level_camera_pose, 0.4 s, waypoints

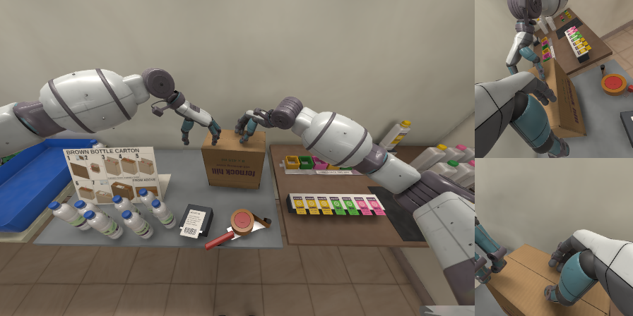R 17 446 582, -50 87 -2, -17 -8 98, 40, tips 20 28 153, 34 89 154, 9 88 154. L -152 419 510, -12 99 3, -97 -11 -21, 91, tips 21 -2 153, 33 -111 155, 9 -116 155. Base. Head 0 46. Camera 1531, 0 72 70, 100 0 0
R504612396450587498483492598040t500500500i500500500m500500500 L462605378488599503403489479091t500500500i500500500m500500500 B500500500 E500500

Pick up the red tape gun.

R504615396450587496483495598048t499496501i500501500m500508504 L465610366492600500413493451058t500483500i500517500m500517500 E501500
